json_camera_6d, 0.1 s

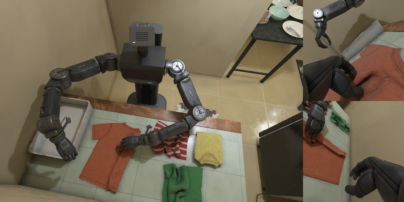R -393 256 822, -19 60 77, 73 62 -30, 22, tips 13 22 104, 18 57 105, 4 57 105, -11 57 102, -23 58 92. L -147 252 1011, -43 44 79, 90 15 41, 32, tips 13 -17 104, 18 -61 105, 3 -61 105, -11 -62 102, -24 -64 92. Base. Camera 1909, 2 -46 -89
{"right": {"position": [-0.393, 0.256, 0.822], "rotation": [0.660, -0.505, 0.557, 0.726, 0.618, -0.301], "gripper": 0.022, "thumb": [0.013, 0.022, 0.104], "index": [0.018, 0.057, 0.105], "middle": [0.004, 0.057, 0.105], "ring": [-0.011, 0.057, 0.102], "little": [-0.023, 0.058, 0.092]}, "left": {"position": [-0.147, 0.252, 1.011], "rotation": [-0.065, -0.885, 0.461, 0.900, 0.147, 0.410], "gripper": 0.032, "thumb": [0.013, -0.017, 0.104], "index": [0.018, -0.061, 0.105], "middle": [0.003, -0.061, 0.105], "ring": [-0.011, -0.062, 0.102], "little": [-0.024, -0.064, 0.092]}, "base": [0.000, 0.000, 0.000]}

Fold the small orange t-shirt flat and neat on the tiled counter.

{"right": {"position": [-0.393, 0.256, 0.823], "rotation": [0.660, -0.505, 0.557, 0.726, 0.618, -0.301], "gripper": 0.022, "thumb": [0.013, 0.022, 0.104], "index": [0.018, 0.057, 0.105], "middle": [0.004, 0.057, 0.105], "ring": [-0.011, 0.057, 0.102], "little": [-0.023, 0.058, 0.092]}, "left": {"position": [-0.147, 0.252, 1.011], "rotation": [-0.066, -0.885, 0.461, 0.901, 0.146, 0.409], "gripper": 0.032, "thumb": [0.013, -0.017, 0.104], "index": [0.018, -0.061, 0.105], "middle": [0.003, -0.062, 0.105], "ring": [-0.011, -0.062, 0.102], "little": [-0.023, -0.064, 0.092]}, "base": [0.000, 0.000, -0.001]}
